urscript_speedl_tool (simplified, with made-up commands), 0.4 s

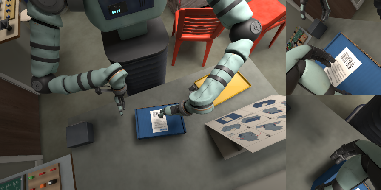R -170 629 174, 8 58 -81, -17 81 56, 57, tips 12 4 105, 18 74 105, 3 74 105. L 57 665 160, 0 100 0, 99 0 11, 67, tips 12 0 104, 18 -79 105, 3 -79 105. Base. Camera 803, -10 93 37, 99 11 0

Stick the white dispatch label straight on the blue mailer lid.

right: speedl(in_tool([-0.001, 0.000, 0.000, 0.00, 0.00, 0.00]), a=5)
right: rq_move(73)
right: set_thumb([0.000, 0.000, 0.000])
right: set_index([0.000, 0.000, 0.000])
right: set_middle([0.000, 0.000, 0.000])
left: speedl(in_tool([-0.085, 0.171, -0.034, 0.00, 0.00, 0.00]), a=5)
left: rq_move(42)
left: set_thumb([0.000, 0.000, 0.000])
left: set_index([0.000, 0.000, 0.000])
left: set_middle([0.000, 0.000, 0.000])
set_base([0.000, 0.000, 0.000])
